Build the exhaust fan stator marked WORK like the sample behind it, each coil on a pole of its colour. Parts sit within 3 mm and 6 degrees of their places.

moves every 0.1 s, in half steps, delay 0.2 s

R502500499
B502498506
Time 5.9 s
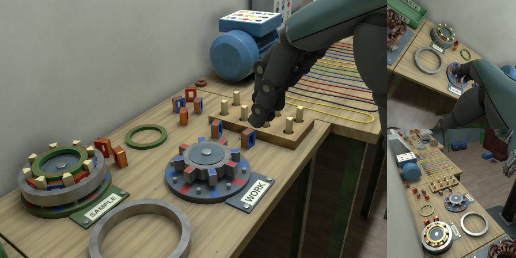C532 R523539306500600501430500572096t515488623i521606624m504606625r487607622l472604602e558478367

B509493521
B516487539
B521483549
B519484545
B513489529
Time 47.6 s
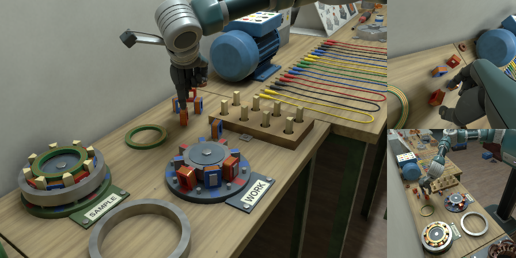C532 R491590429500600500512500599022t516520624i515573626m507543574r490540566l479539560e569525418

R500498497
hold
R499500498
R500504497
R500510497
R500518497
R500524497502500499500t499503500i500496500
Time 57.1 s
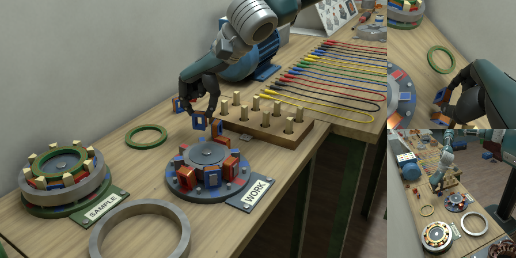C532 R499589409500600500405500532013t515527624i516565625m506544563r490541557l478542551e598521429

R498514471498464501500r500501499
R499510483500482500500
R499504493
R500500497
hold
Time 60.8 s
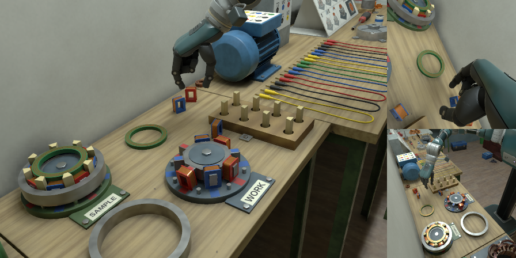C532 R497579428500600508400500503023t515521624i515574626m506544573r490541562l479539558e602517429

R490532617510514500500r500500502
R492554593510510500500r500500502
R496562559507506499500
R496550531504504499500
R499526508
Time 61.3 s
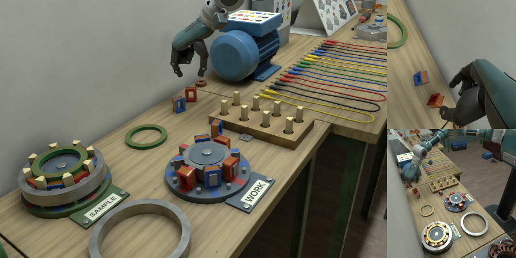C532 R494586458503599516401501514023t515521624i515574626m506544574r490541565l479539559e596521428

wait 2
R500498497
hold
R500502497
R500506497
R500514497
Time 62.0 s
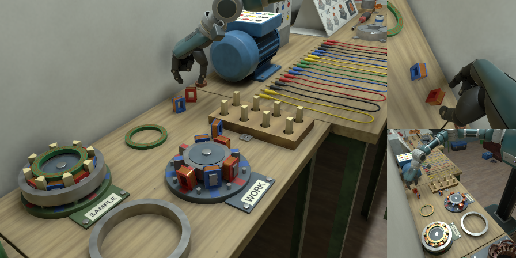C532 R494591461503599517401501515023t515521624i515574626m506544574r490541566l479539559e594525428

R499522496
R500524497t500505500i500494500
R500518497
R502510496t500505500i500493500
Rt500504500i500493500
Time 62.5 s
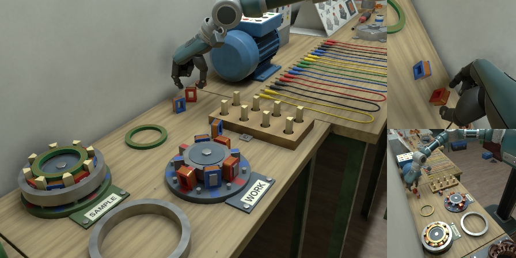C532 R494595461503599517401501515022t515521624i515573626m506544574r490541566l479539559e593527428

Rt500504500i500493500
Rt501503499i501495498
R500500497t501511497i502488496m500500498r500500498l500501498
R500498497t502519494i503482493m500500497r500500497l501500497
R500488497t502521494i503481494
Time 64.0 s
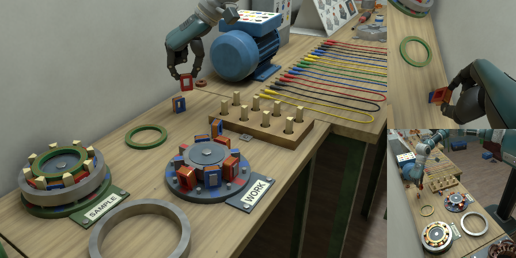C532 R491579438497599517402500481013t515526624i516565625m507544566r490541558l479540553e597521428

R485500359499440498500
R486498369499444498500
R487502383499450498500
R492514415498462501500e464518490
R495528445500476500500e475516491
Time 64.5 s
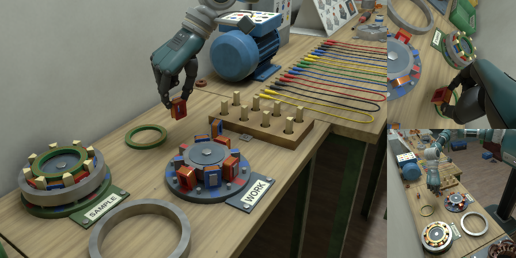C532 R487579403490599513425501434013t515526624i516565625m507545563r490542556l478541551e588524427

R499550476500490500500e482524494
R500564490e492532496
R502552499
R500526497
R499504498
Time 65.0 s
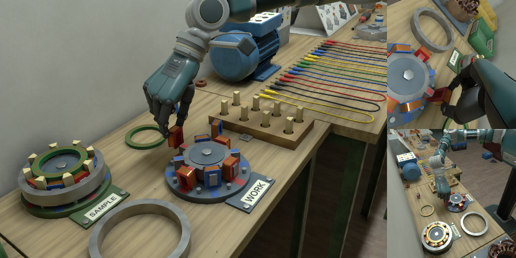C532 R485588391487599510439501421013t515526624i516565625m507545563r490542556l478541551e582529425

R500500497
hold
hold
R500502497
R502504496500502500500
R502504493
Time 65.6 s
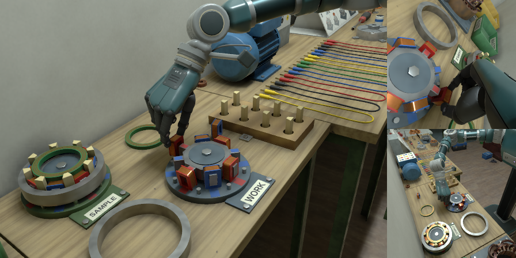C532 R485592391487599510439500421013t515526624i516565625m507545563r490542556l478541551e582531424

R504502492500504500500
R507502492
R510500490
R516500488
R519498482
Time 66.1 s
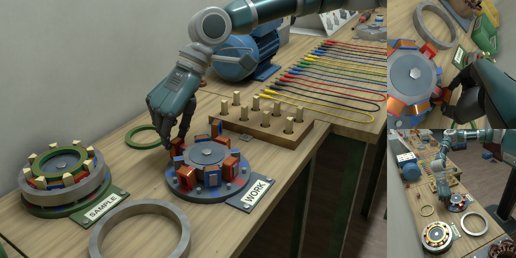C532 R486593390487599510437500422013t515526624i516565625m507545563r490542556l478541551e583531425

R518498484
R514498486
Rt503520494r499501499
hold
hold
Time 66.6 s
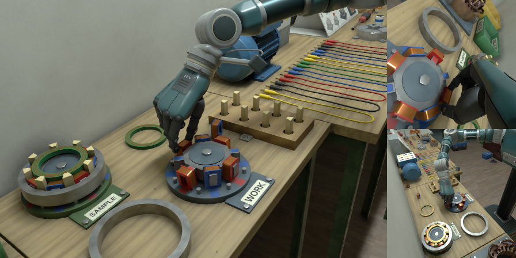C532 R490593387487599510437500422013t515526624i516565625m507545563r490542556l478541551e585530426

R502498496t502510498i501490498
R502494496t499500500i500499500r501500500
R502480496t500499500i500501500
R502462499t500498500i500501500
R500436513500502500500t500498500i500502500e508472504
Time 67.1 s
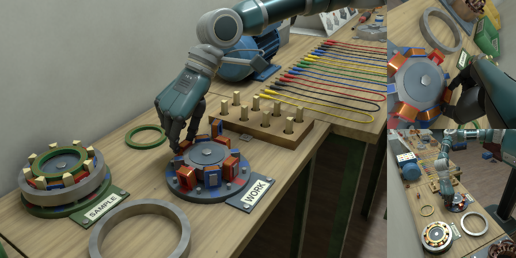C532 R490593387487599510437500422014t515527624i516566626m507545563r489543556l478542551e586530426

R498426532500504500500t500499500i500502500m500499503r500499502l500499501e510464503
R494442566500510500500t501495500i500506500m500499506r500497503l500499503
R494472596500516500500t501496500r500498506l500499503
R493494620500520500500m500500506r499499504l501498506
R492498631500520500500m500500505l500500503
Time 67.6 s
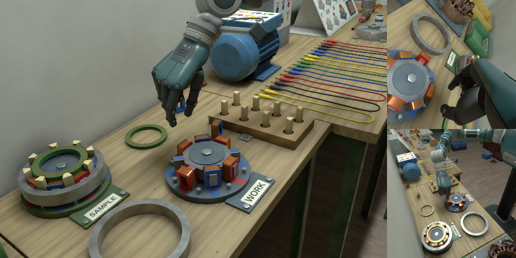C532 R490579394487599511435500424018t514523624i516569626m507544566r491541558l478541552e588524427

R491500637502522499500m500500505r500500502l500500503e498508501
R491504634503522500500r500500502l500500502e490506497
R491522624503520500500r500500502l501499503e482516494
R493542610501518502500r500500502e475530491
R495558581500512500500r500500502
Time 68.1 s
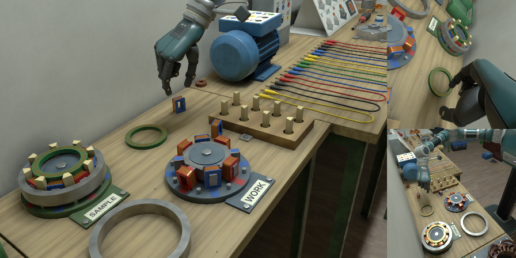C532 R488579427490599512422500437023t515520624i516573626m507544574r490540563l478540558e590526427

R496558549503508500500r500500502
R498540517
R501514504
hold
R502500496500500500500
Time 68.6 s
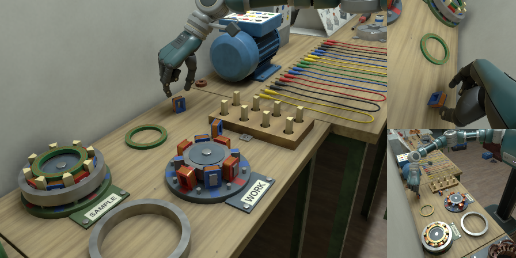C532 R486590445491599513417500445023t515520624i516573626m507544574r490540566l479539560e585533425

hold
hold
hold
hold
R500496497
hold
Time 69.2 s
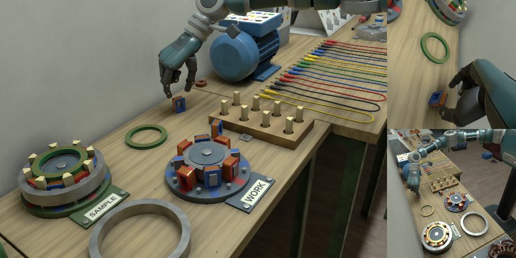C532 R486591445491599514417500445023t515520624i516573626m507544574r490540566l479539560e585533425

R500496497
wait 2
R500504497
R500510497
R500520497
R500524497t500502500i500496499
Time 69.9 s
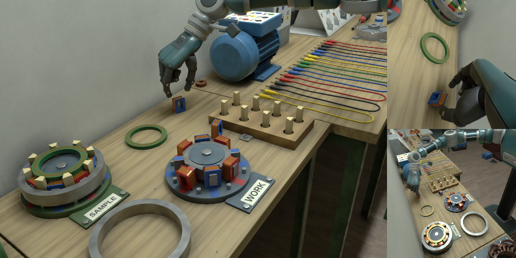C532 R486591445491599514417500445023t515520624i516573626m507544574r490540566l479539560e585533425

R502522496t500505500i500493499
R502516496
R500508497t500504500
Rt500504500i500497500
Rt499500500i500501500
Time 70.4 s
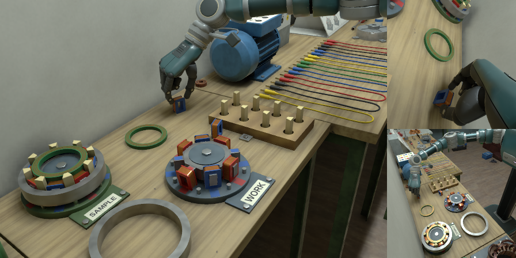C532 R486596445491599514417500445017t515524624i516568625m507544574r490540566l479539560e584536425

Rt500507498i500493498m500500499r500500499l500500499
Rt502514496i502486496m500500497r500500497l500500497
R500492497t502519495i502482495l501500497
R502480496t502517495m500500497r500500497
R504456492500498500500t501518495i502482494m500500497r500500497l501501497
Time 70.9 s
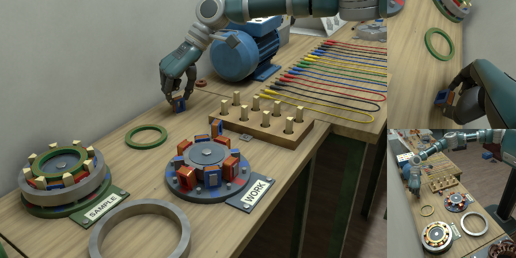C532 R486597445491599514417500445013t515526624i515566625m507544573r490540565l479539559e584537425

R509426483500494500500i503482494m500500497e509460508
R520414461500482500500m500500497r500500497
R536426433500468500500m500500497r500500497l500500498
R552456405500454500500
R560480389500444500500t502518495m500500497r500501497l500500498e541498511
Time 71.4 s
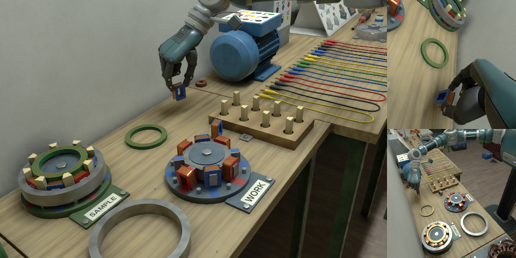C532 R488585442490599513419500441013t515527624i515565625m507544568r490540560l479540555e587530426

R567496378500438500500e537502509
R568500373499436498500m500500497l500501498e532508505
R568502373499436498500e521510504
R566500374499438498500m500501498r499501499l500501499e517506502
R566500377499438498500e506504501
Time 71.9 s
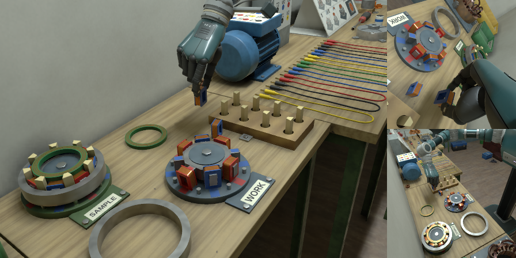C532 R502579415485599508455500411013t515527624i515565625m507544564r490541557l479540552e598528429

R562498382497442500500e500502500
R554508401499450498500r500502499l500501500
R540514428499464498500
R521532455499478498500
R508556478499490498500
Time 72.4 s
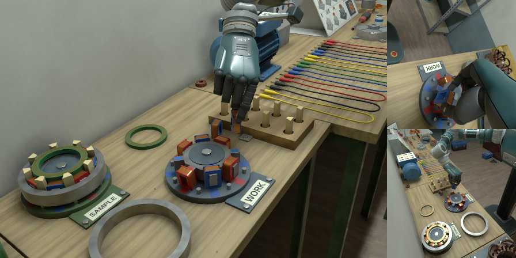C532 R518579387483599500503500400013t515527624i515565625m507545562r490542556l478541551e600529429

R503562490
R502546496
R500522497
R500508497
hold
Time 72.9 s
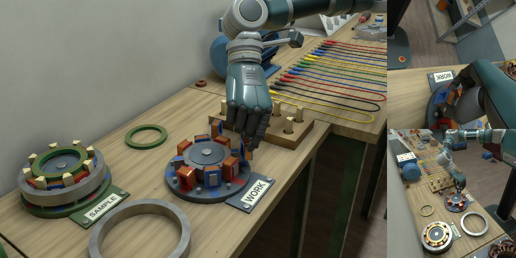C532 R521590381484599498513500401013t515527624i515565625m507545562r490543556l478542551e598535429

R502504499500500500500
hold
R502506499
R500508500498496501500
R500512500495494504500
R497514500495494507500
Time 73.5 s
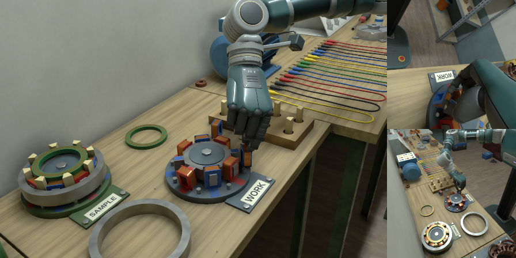C532 R521591381484599497513499401006t515532623i516560623m507545562r490543556l478542551e599535429

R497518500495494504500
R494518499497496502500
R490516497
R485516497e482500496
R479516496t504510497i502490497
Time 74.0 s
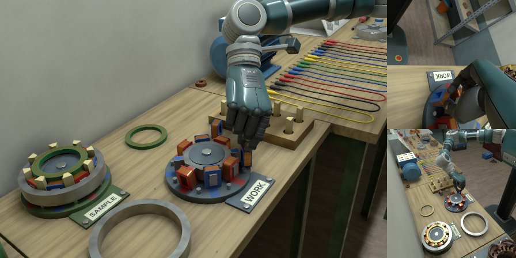C532 R519591381479598493518496402005t512532623i516560623m507545562r490543556l478542551e598537428

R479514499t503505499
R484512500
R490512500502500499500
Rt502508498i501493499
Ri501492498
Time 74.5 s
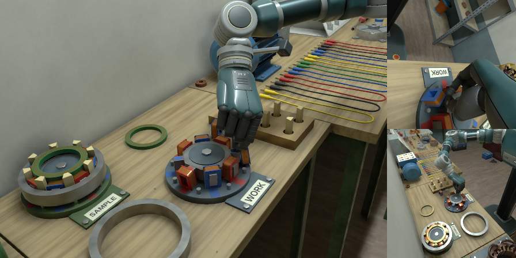C532 R515592380480598492518496402000t515541621i518552620m507545562r490543556l478542551e594537427

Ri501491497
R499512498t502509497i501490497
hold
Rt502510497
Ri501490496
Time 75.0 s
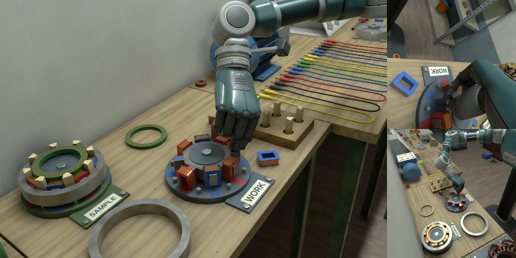C532 R515592381480598493518496402000t515542621i518551622m507545562r490543556l478542551e593537427

Rt502508497i501493497m500500501r500500501
R499510498t502497501i500505501m500500504r500498504l500500502
R499504498t501483503i498518503m499499509r500498507l501497505
R499494498t501479503i498522503m499499507r500498508l501497507
R503476498500500503500t500482502i497524503r500499506l501498506
R509452498501500507500i499511501m500500502r500499503
R520452502500502513500t499497500i499501500m500500502r500500502
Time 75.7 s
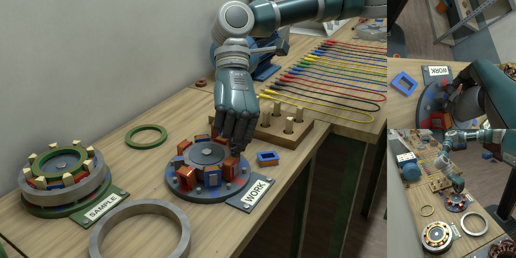C532 R515592381480598493518496402010t515529624i516564625m506544570r490541562l479539556e593537427

R531472506498504520500t500496500i500501500m500500502r500500501l500500501
R540492509497504528500t500497500m500500502
R546500510498504532500m500500502
R547500511496504534500m500500502e604504499
R547502511496504534500
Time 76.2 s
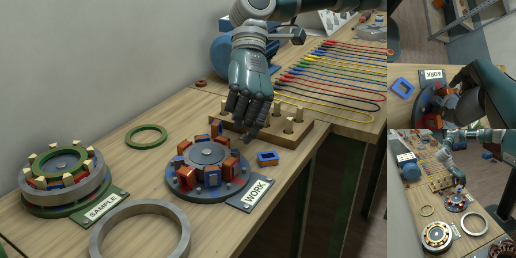C532 R520584382467594492516497401025t515519624i515575625m506544572r490540566l479539559e606535429

R547512511496504534500
R547528508498504532500
R543546509498504530500
R533564507499502524500
R522566505500502516500
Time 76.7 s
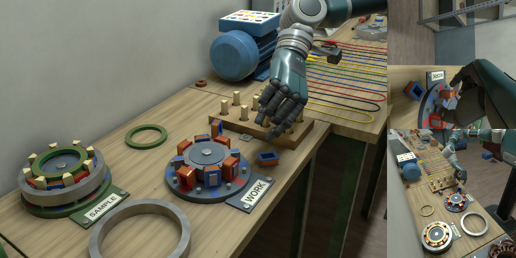C532 R530586385441580491513499401027t515518624i515576625m506544574r490540566l478539560e631537427

R511548501500502510500
R504524499
hold
R500502497
hold
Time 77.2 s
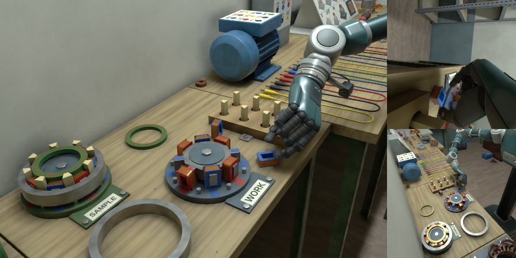C532 R535598387431572492512500401027t515518624i515576625m506544574r490540566l478539560e640540424

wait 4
R499500498
hold
hold
hold
R500502497
R500506497
R501516494500498500500
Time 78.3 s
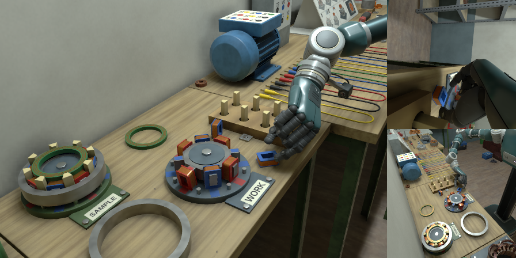C532 R535599387431572492512500401027t515518624i515576625m506544574r490540566l478539560e640540424

R501522494
R501520494
R500512497
R500504497
hold
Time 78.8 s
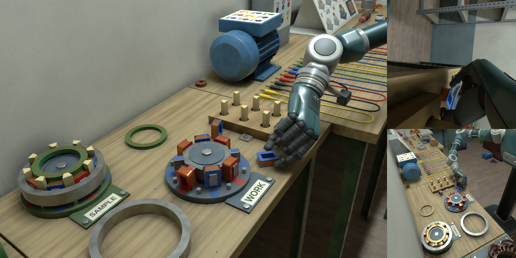C532 R535603386431572491513499401027t515518624i515576625m506544574r490540566l478539560e639542424

R500500497t500503500i500497500
Rt500505500i500495500
hold
Rt500504500i500495500
Rt500504500i500495500
Ri500495500
Rt500504500i500495500
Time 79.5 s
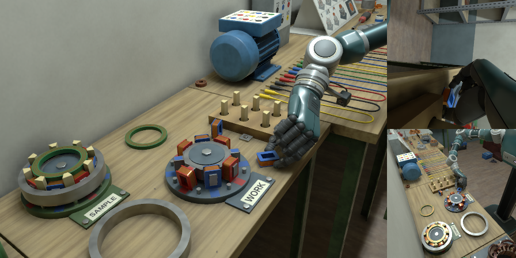C532 R535603386431572491513500401020t515522624i515572625m506544574r490540566l478539560e639542424

Rt500504500i500495500
Rt500501500i500498500
Rt501507498i501491497m500500499r500500499l500500499
Rt501515496i502484495m500500497r500500497l501500497
Rt502520494i503481493
Ri503482494m500500497r500500497
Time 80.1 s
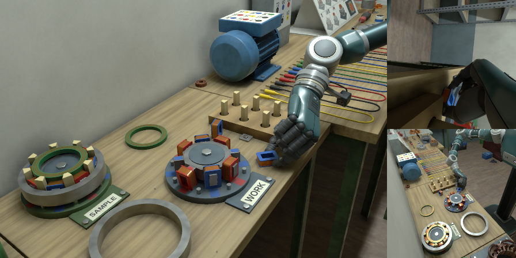C532 R535603386431572491513500401014t515525624i515566626m506544574r490540566l478539559e639542424

Rt502520494i503482494m500500497r500500497l501501497
Rm500500497
Rm500500497r500500497
Rm500500497r500500497l500500498
hold
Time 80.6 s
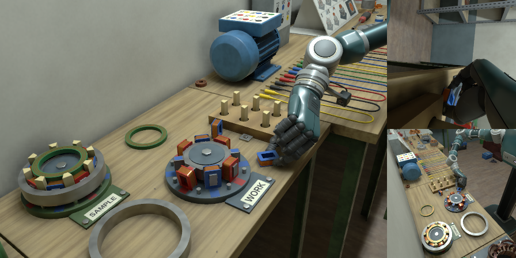C532 R535603386431572491513500401013t515527624i516565625m506544569r490540561l479540555e639542424

R500496497m500500497r500501497l500500498
R500488497
R500476497m500500497l500501499
R500460497
R500456497m500501498r499501499l500501499
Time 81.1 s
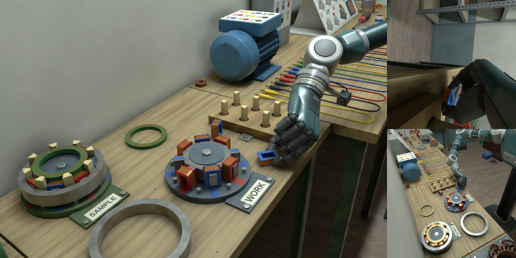C532 R535602386431572491512499401013t515527624i516565625m506544565r490541557l479540552e639542424

R500466497
R499480498499496496500e494488505
R497490500501492489500
R493496501504488482500
R492498499505482473500
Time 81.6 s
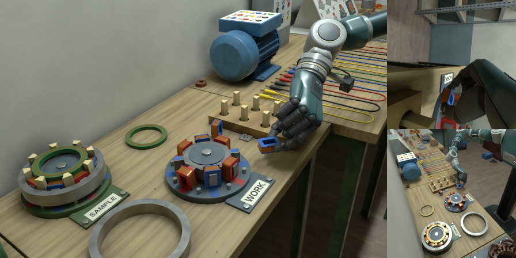C532 R535594386432572490513499401013t515527624i516565625m506545563r490542556l478541551e640539424

R491496502506478469500
R491496502510478467500
R493496501511478466500
R492496499512478467500
R492496499512476467500
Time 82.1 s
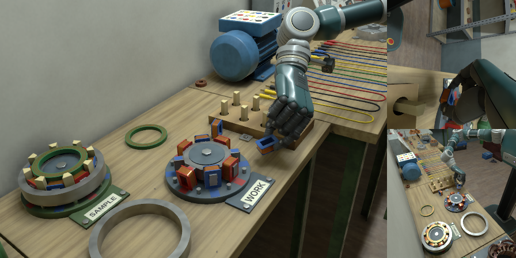C532 R534594387451586485528499404013t515527624i516565625m506545563r490542556l478541551e626539428

R492498499514476469500
R492498499515476468500
R492498499516478469500
R492498499519478470500e419484490
R492500499521478471500
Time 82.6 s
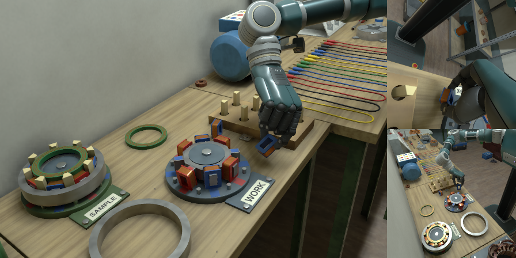C532 R533594388479597488547499412013t515527624i516565625m506545563r490542556l478541551e606538429

R490498497522476473500
R492500496522476473500
R493498495522476473500
R493500495523478474500
R493500495524478476500e429476472
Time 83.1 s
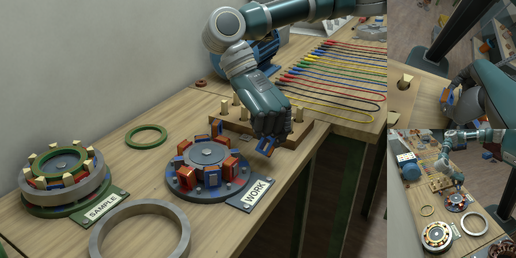C532 R532594389505600503563499422013t515527624i516565625m506545563r490542556l478541551e586534426

R495502497525478477500e430460469
R495502497527476476500e425448463
R495502497528476478500
R493500495528476481500
R496502495528478481500
